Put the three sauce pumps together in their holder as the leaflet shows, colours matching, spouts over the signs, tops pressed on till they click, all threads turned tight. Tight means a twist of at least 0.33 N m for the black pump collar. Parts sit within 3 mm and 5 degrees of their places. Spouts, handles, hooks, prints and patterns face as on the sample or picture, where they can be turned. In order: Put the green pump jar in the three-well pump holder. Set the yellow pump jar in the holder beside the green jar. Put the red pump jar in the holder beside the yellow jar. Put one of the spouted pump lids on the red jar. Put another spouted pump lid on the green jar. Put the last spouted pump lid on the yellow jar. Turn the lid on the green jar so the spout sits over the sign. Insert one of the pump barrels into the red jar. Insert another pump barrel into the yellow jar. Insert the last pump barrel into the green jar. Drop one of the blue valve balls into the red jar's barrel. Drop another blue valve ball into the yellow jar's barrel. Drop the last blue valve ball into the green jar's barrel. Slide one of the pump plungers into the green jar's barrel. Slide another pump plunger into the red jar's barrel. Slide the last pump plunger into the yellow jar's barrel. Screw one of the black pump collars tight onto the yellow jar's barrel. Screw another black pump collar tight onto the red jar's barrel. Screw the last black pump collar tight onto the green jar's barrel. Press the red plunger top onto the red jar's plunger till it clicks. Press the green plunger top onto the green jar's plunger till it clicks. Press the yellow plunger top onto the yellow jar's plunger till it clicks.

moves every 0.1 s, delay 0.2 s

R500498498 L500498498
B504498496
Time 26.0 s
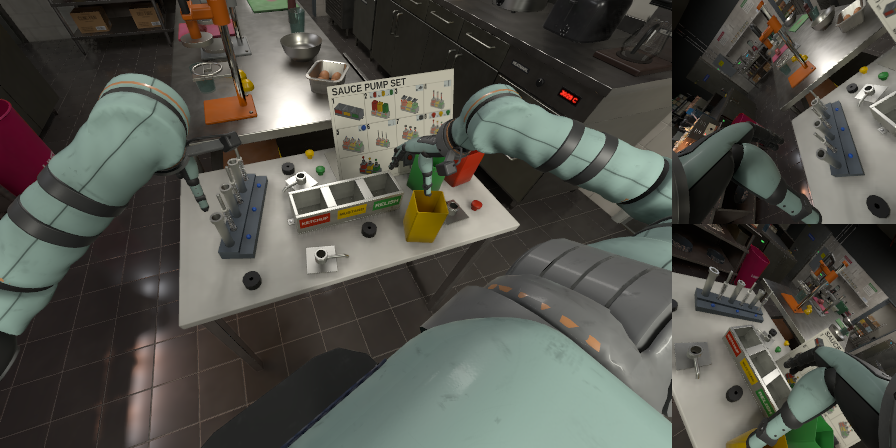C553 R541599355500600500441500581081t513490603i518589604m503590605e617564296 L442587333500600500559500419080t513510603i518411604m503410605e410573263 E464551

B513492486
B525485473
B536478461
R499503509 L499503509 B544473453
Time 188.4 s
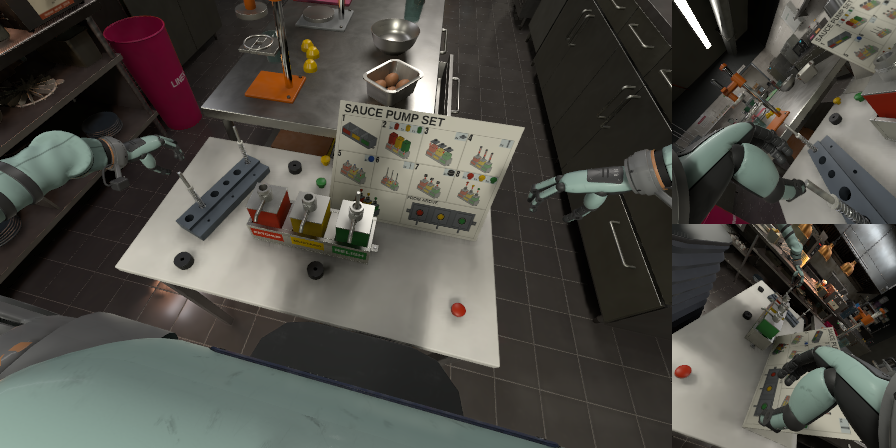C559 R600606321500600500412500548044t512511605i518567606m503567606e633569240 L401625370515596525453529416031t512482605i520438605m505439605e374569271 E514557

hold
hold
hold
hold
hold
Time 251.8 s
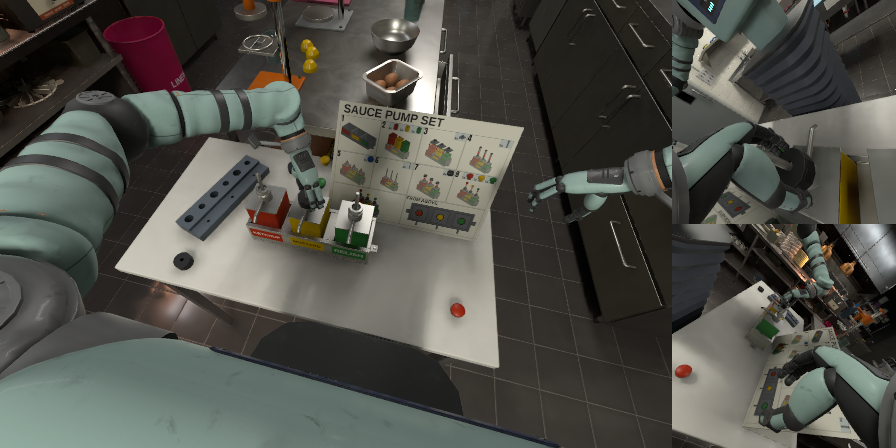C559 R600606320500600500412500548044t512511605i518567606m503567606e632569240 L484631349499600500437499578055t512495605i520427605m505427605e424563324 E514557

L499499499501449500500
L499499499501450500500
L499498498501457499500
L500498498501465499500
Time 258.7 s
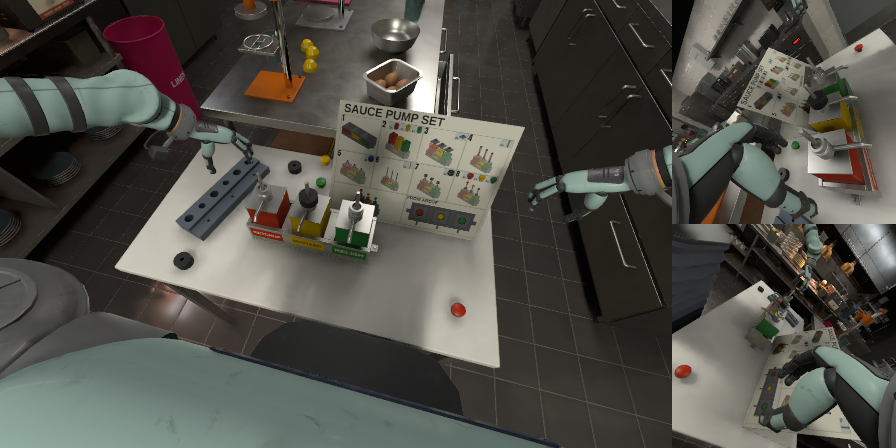C559 R600606320500600500412500548044t512511605i518567606m503567606e632568240 L439614359500600500409500458070t513502605i520420606m505420605e383541295 E514557

L455502469500510501500
L458504465500509500500
L461506465500509500500
L471508473499507500500e495496485
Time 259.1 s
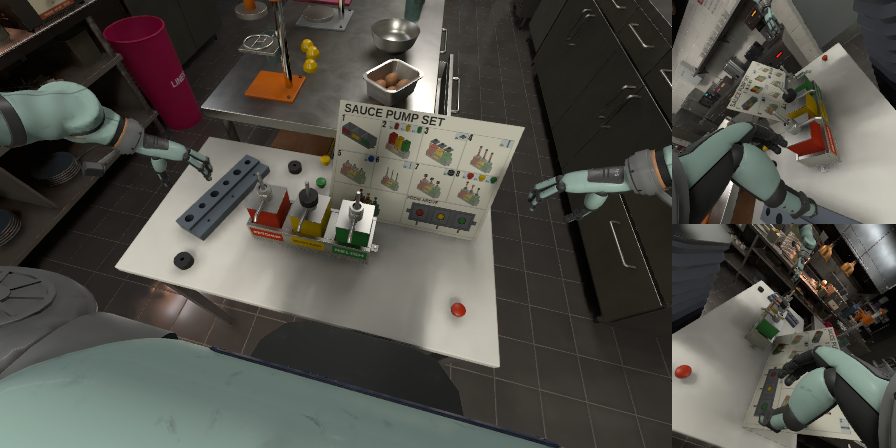C559 R600606321500600500412500548044t512511605i518567606m503567606e632568240 L418616348500600500404500472070t513502605i520420606m505420605e377538284 E514557

L482509482499505500500e495507490
L486509486500504501500e494512489
L486510486500504501500e495510490
L485513485500504500500e495512490
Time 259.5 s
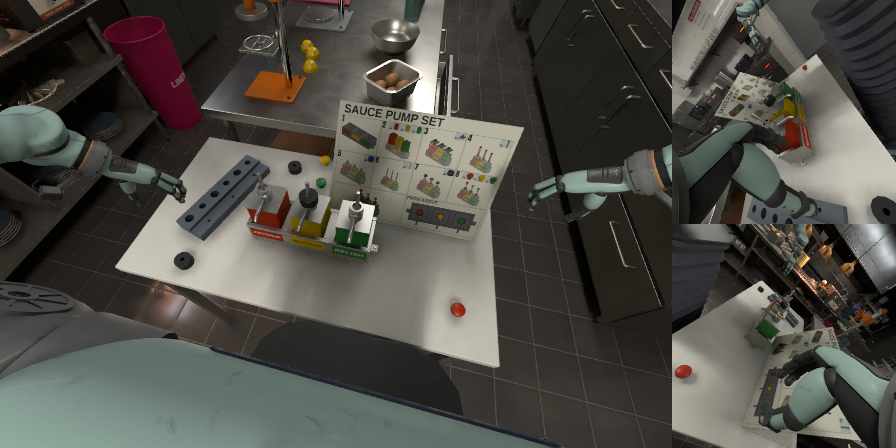C559 R600606321500600500412500548044t512511605i518567606m503567606e632569241 L407620338500600500402500481070t513502605i520420606m505420605e375536277 E514557

L484524482500505500500e493526489
L483536482500506500500e493539489
L486546487500505500500e496553489
L492551492e501556494
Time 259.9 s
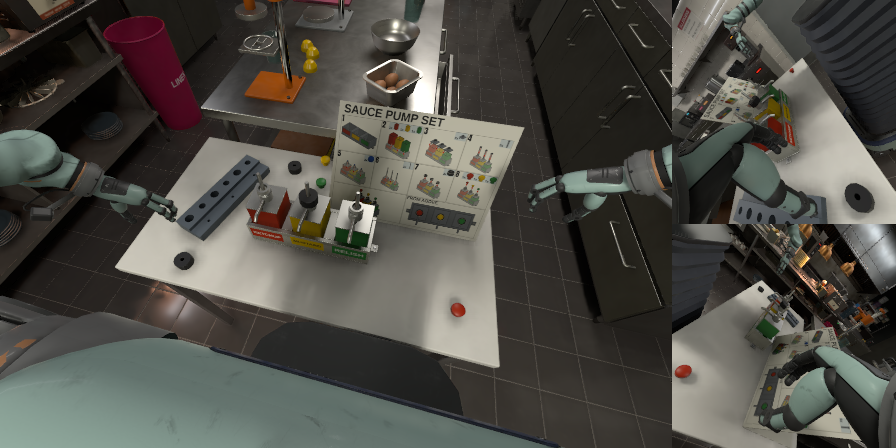C559 R600606321500600500412500548044t512511605i518567606m503567606e632569241 L399629331500600500401500489070t513502605i520420606m505420605e372543272 E514557

L497550497500501501500
L501546499
L502538499
L501529499
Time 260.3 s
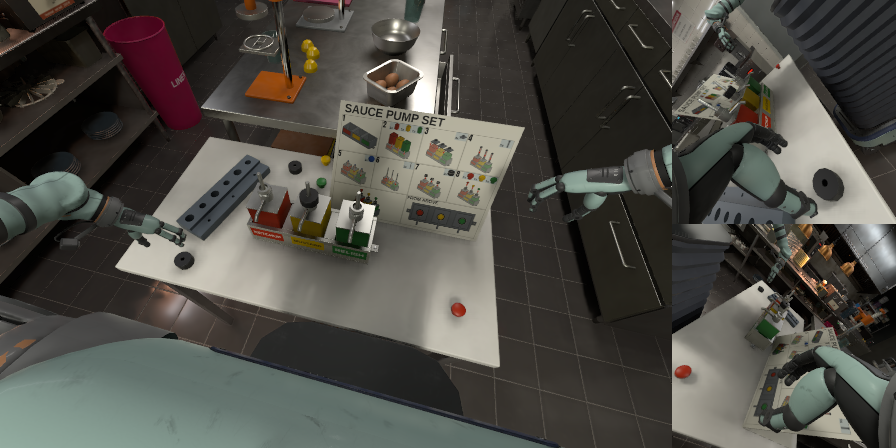C559 R600606321500600500412500548044t512511605i518567606m503567606e633569241 L396651328501600500400501493070t513502605i520420606m505420606e373566269 E514557

L501520499
L501513499
L500507500
L500503500
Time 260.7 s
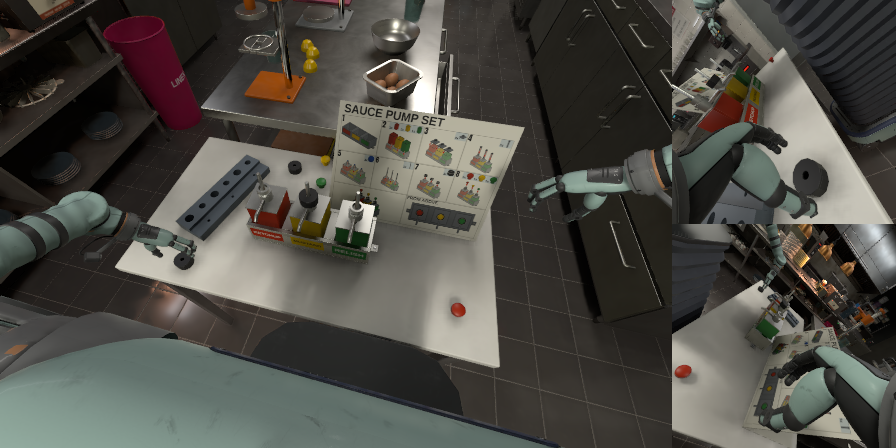C559 R600606321500600500412500548044t512511605i518567606m503567606e632569241 L396664328500600500400500493070t513502605i520420606m505420606e376578270 E514557

hold
hold
hold
hold
hold
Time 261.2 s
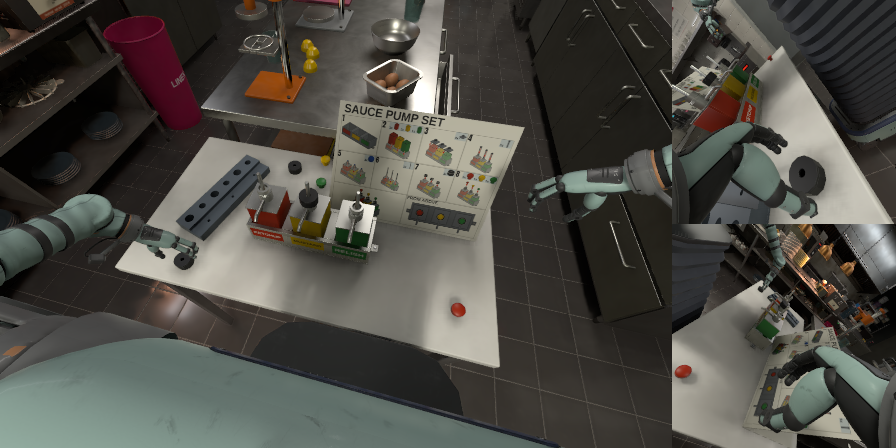C559 R600606321500600500412500548044t512511605i518567606m503567606e632569241 L396666328500600500400500493070t513502605i520420606m505420606e377580271 E514557

L501498499
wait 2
L500499498m500501500
L500500497t500496500i500504500m500505500
L500504498
L500509499m500505500
L500512499t500497500i500504500m500505500
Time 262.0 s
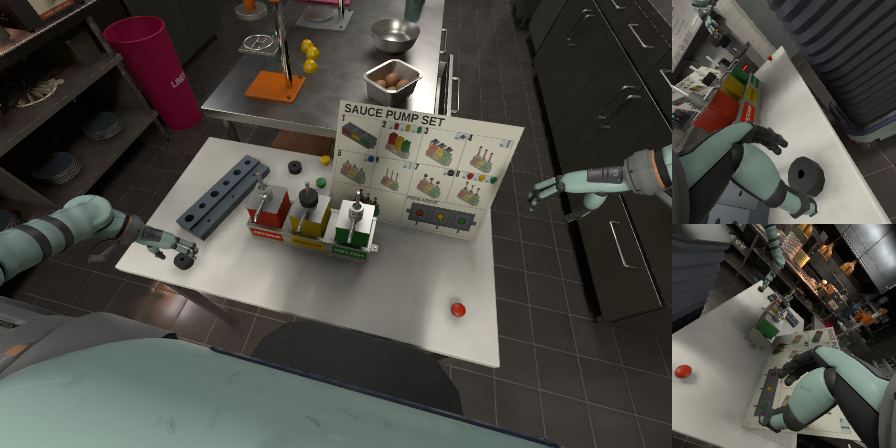C559 R600606321500600500412500548044t512511605i518567606m503567606e632569241 L397666328500600500400500493066t513500605i520421606m505422606e377580271 E514557

L500512499t500496500m500505500
L500508499i500504500m500505500
L500504499t500496500i500504500m500505500
Lt500497500i500504500m500505500
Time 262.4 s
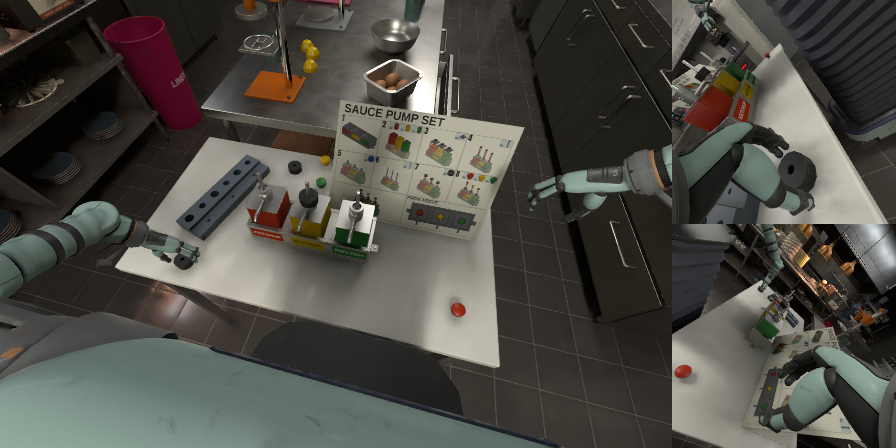C559 R600606321500600500412500548044t512511605i518567606m503567606e632569241 L397672328500600500400500492056t513496605i520426606m505428606e380584272 E514557

Lt500497500i500504500m500505500
Lt500497500i500504500m500505500
Lt500496500i500504500m500505500
Li500505500m500506500
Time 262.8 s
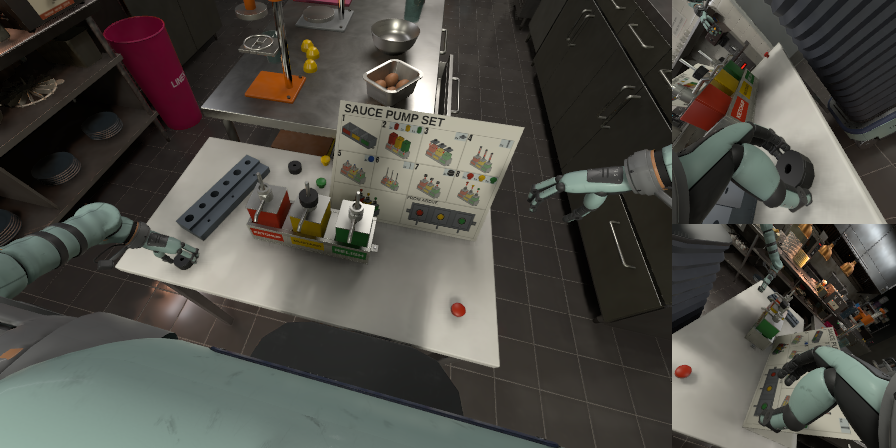C559 R600606321500600500412500548044t512511605i518567606m503567606e632569241 L396673328500600500400500493048t513493605i520431606m505434606e380585272 E514557

Lt499501500i500505500m500501500
Li500505500
Li500506500
Li500506500
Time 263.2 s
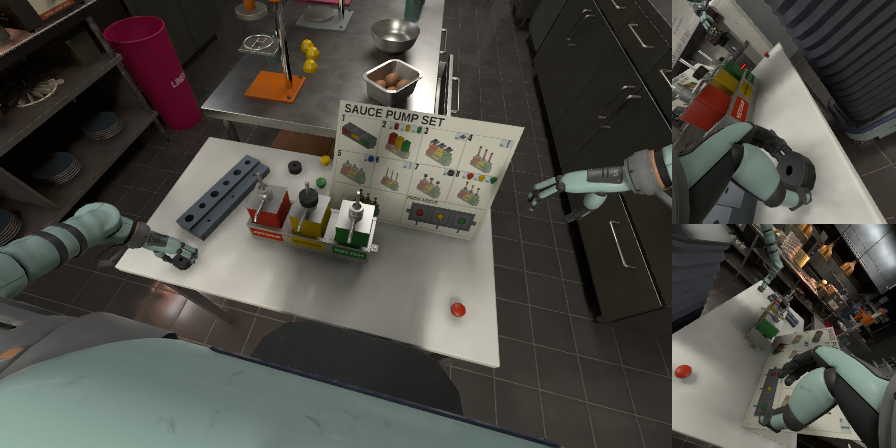C559 R600606321500600500412500548044t512511605i518567606m503567606e632569241 L396673328500600500400500493043t513492605i520436606m505437606e380585272 E514557

Lt500497499i500502499m500502499
L501494499t501491500i500503499m500505499
L501487499t501485499i499505499m500507498
L502478500500499500500t501485499i499506499
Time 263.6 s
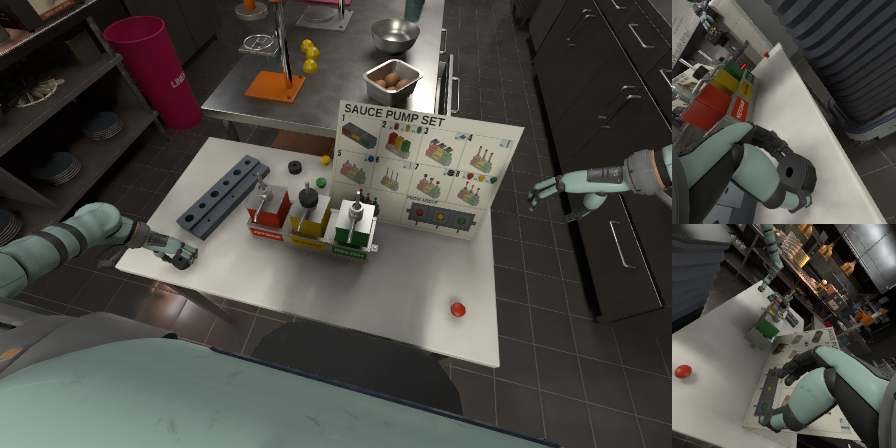C559 R600606321500600500412500548044t512511605i518567606m503567606e632569241 L397672328500600500400500493042t512493604i520439606m505438605e380585272 E514557

L506468502t501487499i499507499m500507499e488475498
L513460505500498500500t501489499e487467500
L520456508500497499500t501487499
L527455512500497499500t501486498i499508498m500508497
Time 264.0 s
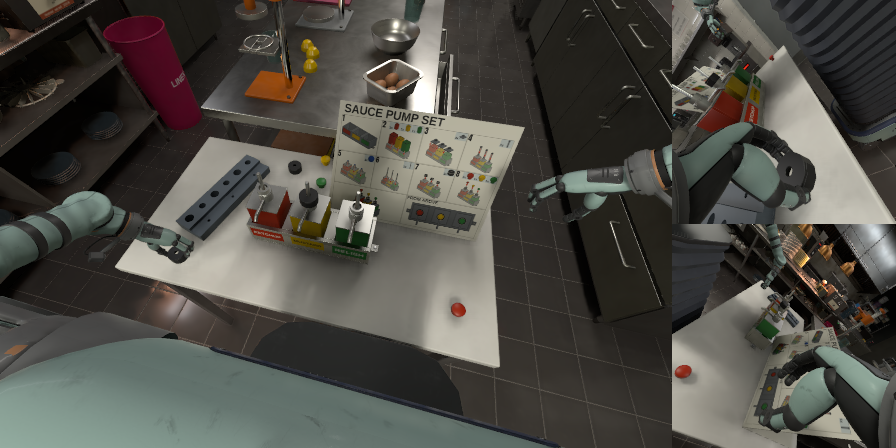C559 R600606321500600500412500548044t512511605i518567606m503567606e633569241 L399661329499600500400499491040t513491605i520439606m505439605e377578271 E514557

L531457514500497499500t500485498
L533460515500496499500
L535462515500496500500
L537464516500496500500
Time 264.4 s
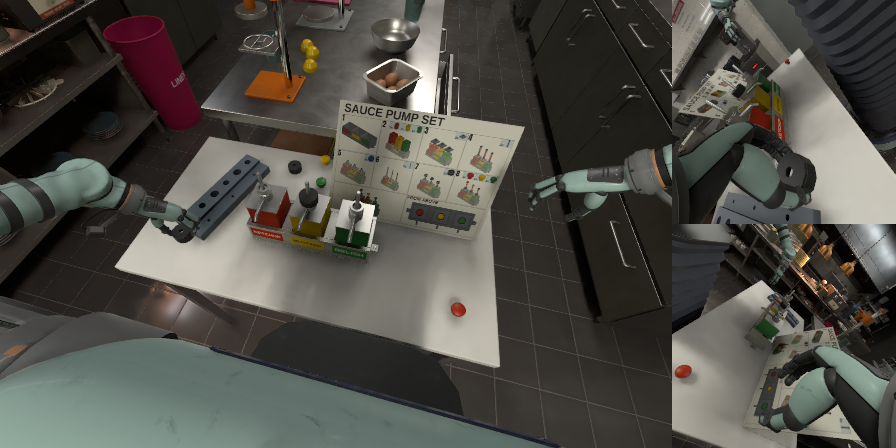C559 R600606321500600500412500548044t512511605i518567606m503567606e632569241 L411642335500600500401500486039t513492604i520440605m505440605e373564272 E514557

L538466517500496499500
L538467517500496499500t501487499i499506499m500505499
L539467518500496499500t500488499i500505499
L540468518500496499500
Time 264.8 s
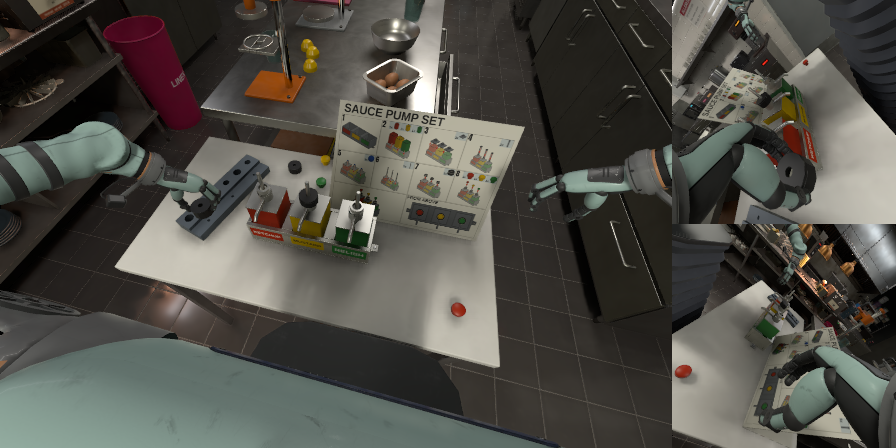C559 R600606321500600500412500548044t512511605i518567606m503567606e632568241 L427627342499600500402499480039t513492604i520440605m505440605e374558278 E514557

L540470517500497499500
L537474516501497500500i499505499
L533478515501497500500
L528484512
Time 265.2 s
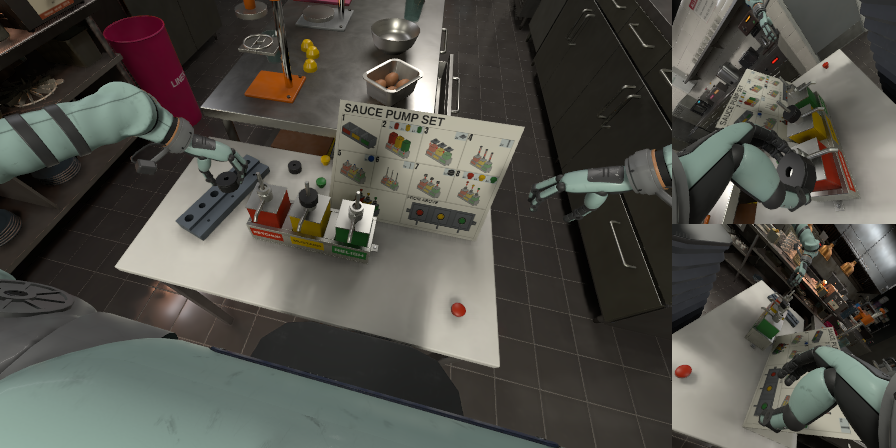C559 R600606321500600500412500548044t512511605i518567606m503567606e632568240 L445614350500600499403499475040t513492604i521440605m505439605e379557288 E514557

L522490509
L515498506
L508504503
L503504501
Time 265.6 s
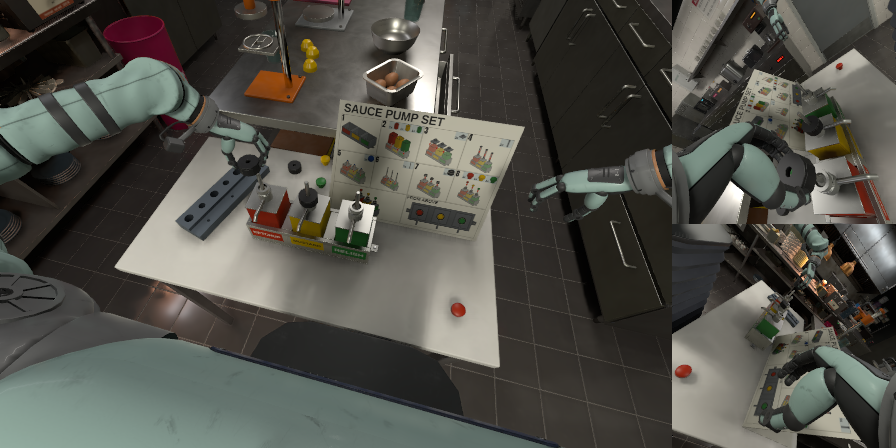C559 R600606320500600500412500548044t512511605i518567606m503567606e632568240 L456609356499600500404499473040t513492604i520440605m505439605e384560297 E514557

L500502499
L499501498
hold
hold
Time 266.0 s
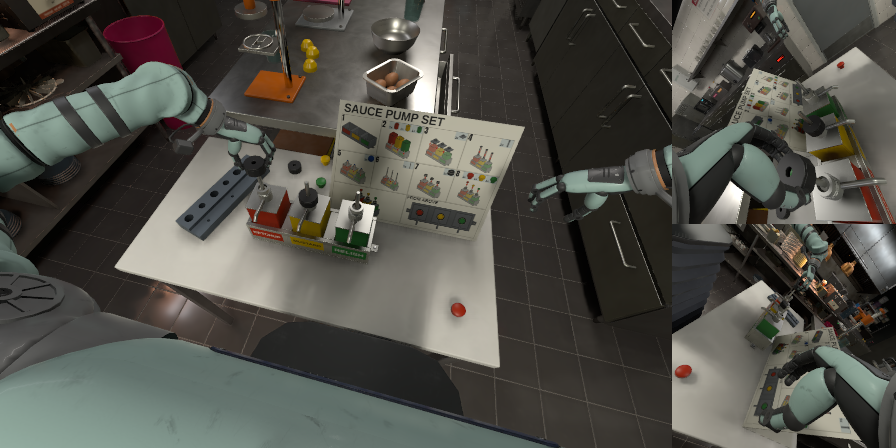C559 R600606320500600500412500548044t512511605i518567606m503567606e632568240 L458611357500600500404500473040t513492604i520440605m505439605e386562299 E514557

hold
L500502499501500500500
L500506498503500499500
L501510497504500499500
L500512498504500500500
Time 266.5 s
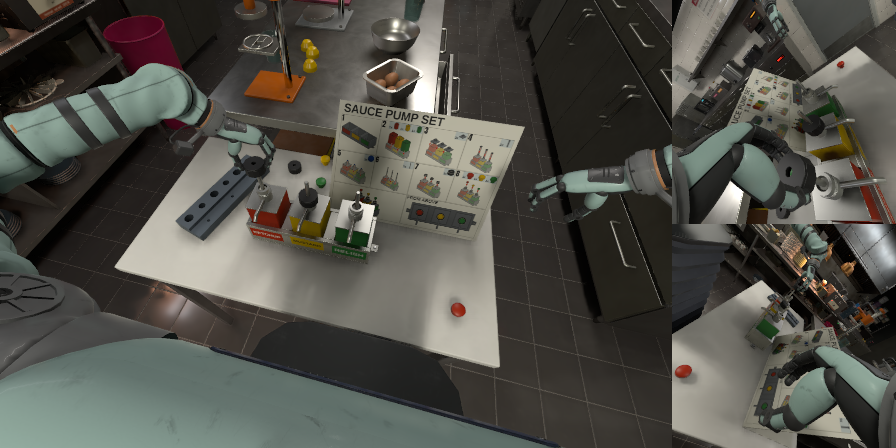C559 R600606320500600500412500548044t512511605i518567606m503567606e632568240 L458612357500600501404500473040t513492604i520440605m505439605e386562298 E514557

L500510498
L500509499
L500511499t501488499
L500514499
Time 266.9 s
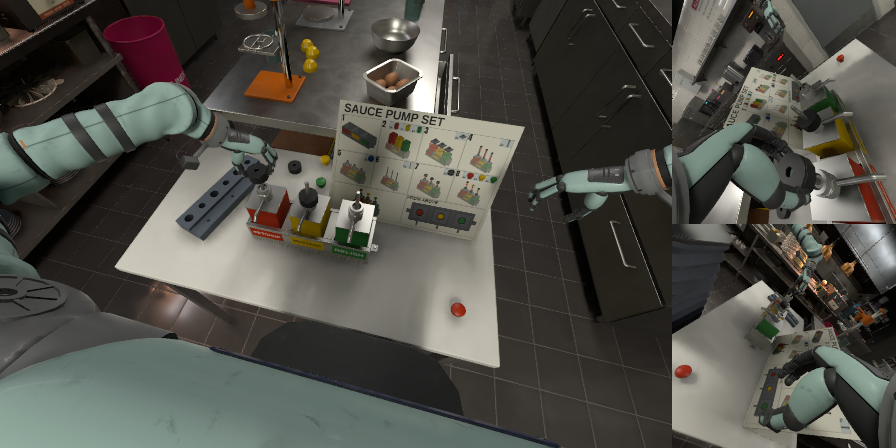C559 R600605320500600500412500548044t512511605i518567606m503567606e632568240 L458617356500600505404502473040t513492604i520440605m505439605e386565297 E514557

L500517500
L500518499
L500514499
L499509499
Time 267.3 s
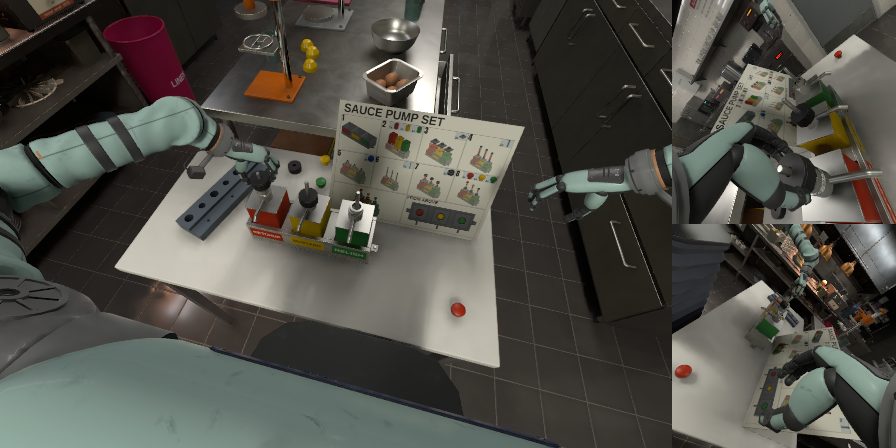C559 R600606320500600500412500548044t512511605i518567606m503567606e632568240 L458624357500600505404502473040t513492604i520440605m505439605e387569297 E514557

L500505499
L500503499
hold
Lt501486499i499506499m500507498
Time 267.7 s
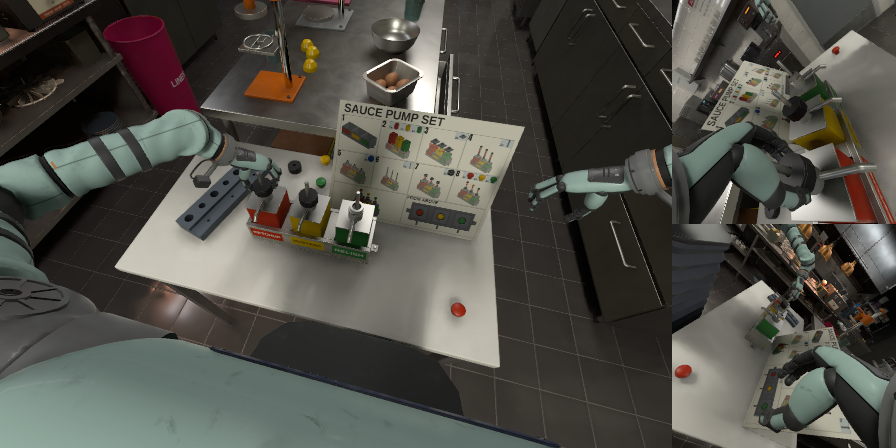C559 R600606320500600500412500548044t512511605i518567606m503567606e632568240 L458629357500600505404502473040t513492604i520440605m505439605e388572297 E514557

Lt502485499i499507499
Lt502484499
L500500499500501500500
L499500498500510500500
L499501498500522500500
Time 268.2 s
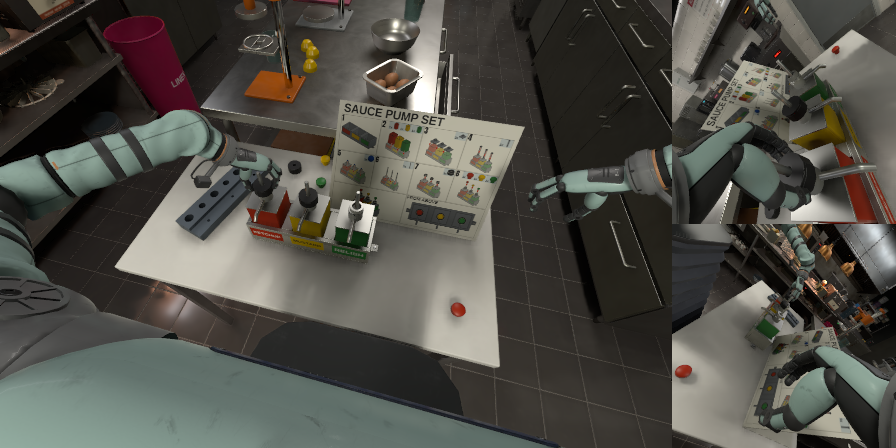C559 R600606321500600500412500548044t512511605i518567606m503567606e632568241 L458629357500600505404502473039t513492604i520440605m505440605e388572297 E514557

L499501497500535500500
L499501497500545500500
L499501497500550500500t499485498m500507497
L498501497500551500500
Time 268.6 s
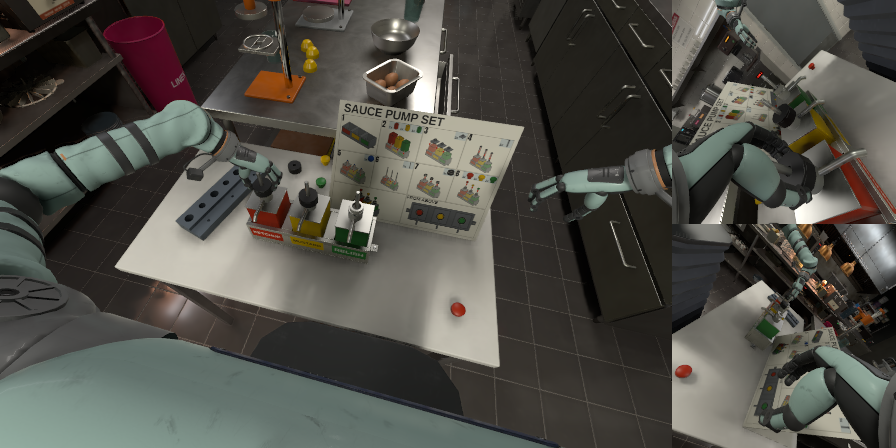C559 R600606321500600500412500548044t512511605i518567606m503567606e632568241 L458629356501600505400501504039t514492605i520440606m505440605e391574300 E514557

L497501497500551500500
L497501498499550500500
L497500498499550500500
L497500499500551500500
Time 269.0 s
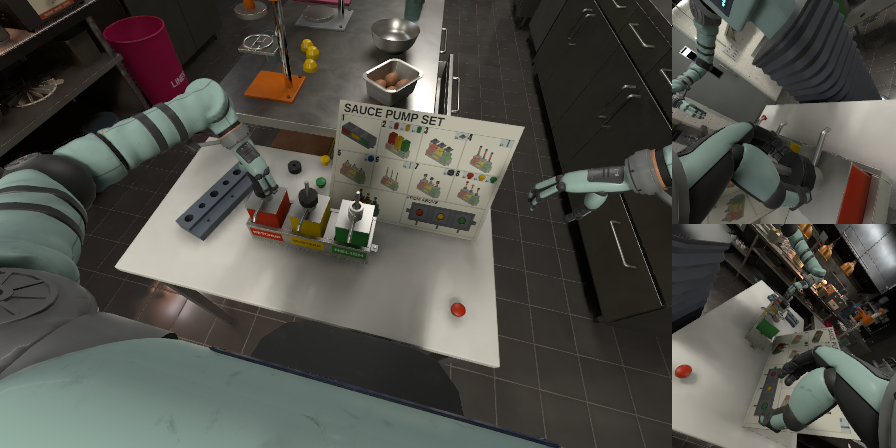C559 R600606321500600500412500548044t512511605i518567606m503567606e632568240 L457629355505600503430501572039t514492604i520440606m505440605e404575311 E514557

L497501499500551501500
L497501500501551501500e525486515
L497500501500550500500e520480513
L497500501500550500500e515479511
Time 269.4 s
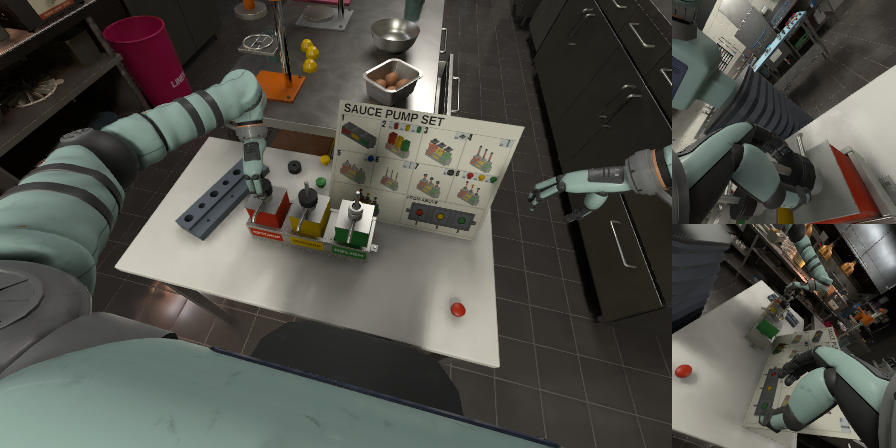C559 R600606320500600500412500548044t512511605i518567606m503567606e632568240 L456629355506600498499502600039t513492604i520440606m505440605e418572320 E514557

L497500501500551501500e510483508
L497500502500551501500e504488504
L497500502499550500500e498494501
L498500502499550500500
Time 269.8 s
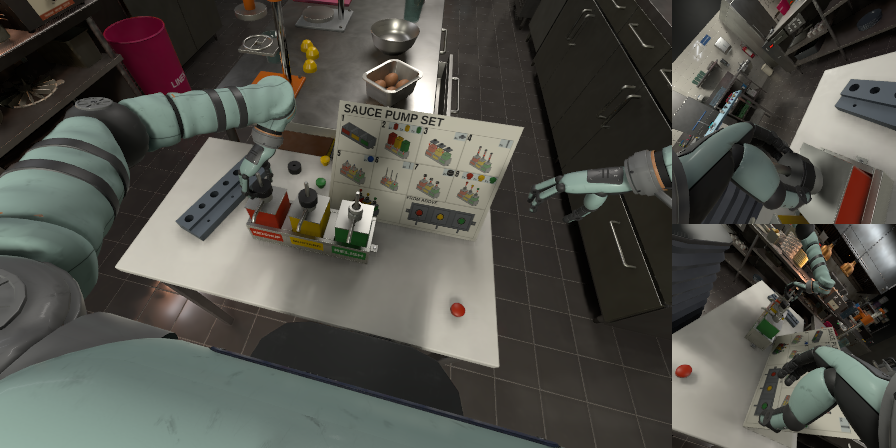C559 R600606320500600500412500548044t512511605i518567606m503567606e632569240 L455630355503600496569501572039t513492604i520440606m505440604e423564324 E514557

L499501501500550500500
L499501501500548500500
L499500501500540501500
L499500501501529501500
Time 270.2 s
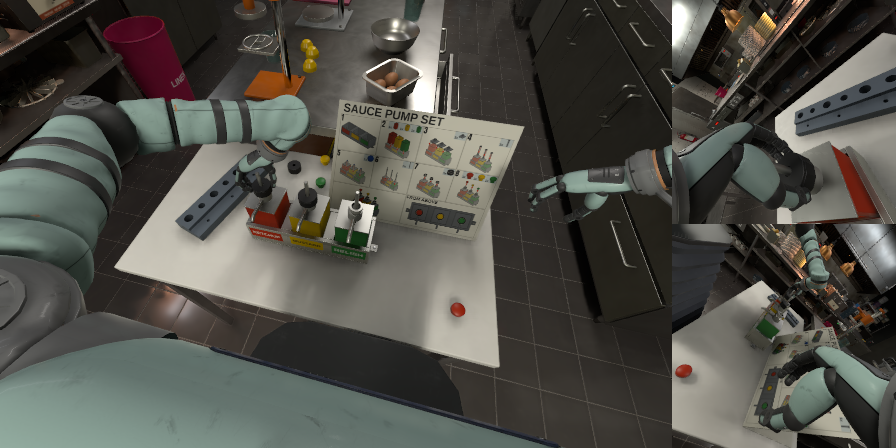C559 R600606320500600500412500548044t512511605i518567606m503567606e632568240 L455629356499600494600501505039t513492604i520440606m505440604e419565323 E514557

L499500500501515500500
Lt499485499m500507499
L498500500500501500500
hold
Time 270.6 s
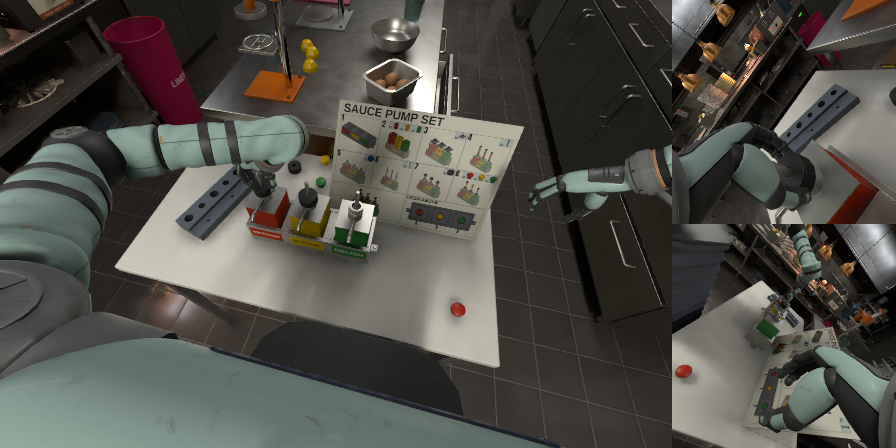C559 R600605321500600500412500548044t512511605i518567606m503567606e632568240 L455629357497600496592502462039t513492604i520440606m505440605e413571318 E514557

hold
Lt499488499i500505499m500505498
L499500499t500496500i500502500m500502500
L501499497502500498500t500501500i500499500m500499500
L502498496504498496500t500501500i500499500m500499500
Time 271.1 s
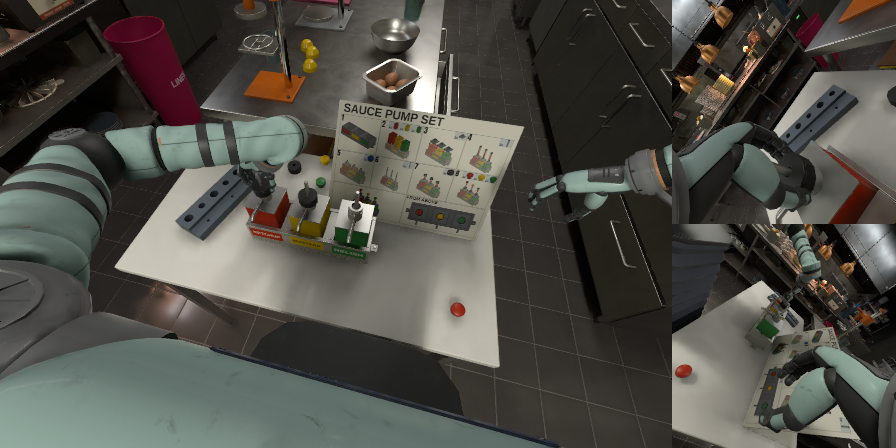C559 R600606320500600500412500548044t512511605i518567606m503567606e632568240 L455629357497600496592502461039t513492604i520441606m505440605e413572318 E514557

L501499496503490498500t500502500i500498500m500498500
L500499498501479500500t500503500i500498500m500498500
L501498499501465500500t500506500i499493500m500493500
L501498499500455500500i499489500m500490500
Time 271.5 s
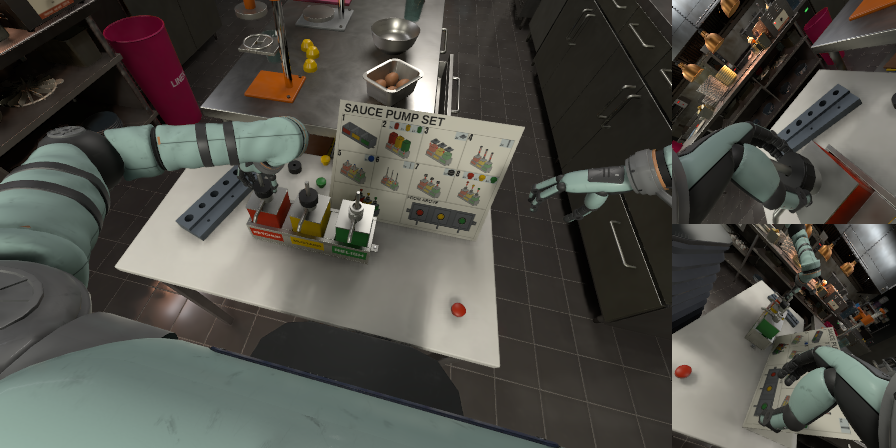C559 R600605320500600500412500548044t512511605i518567606m503567606e632568240 L456629356500600500596500471044t513494604i520438606m505437605e413571318 E514557

L500498499500451500500t500502500
L499498499500450500500t500498500
L498498498500451500500t500496500
L499498498500451499500
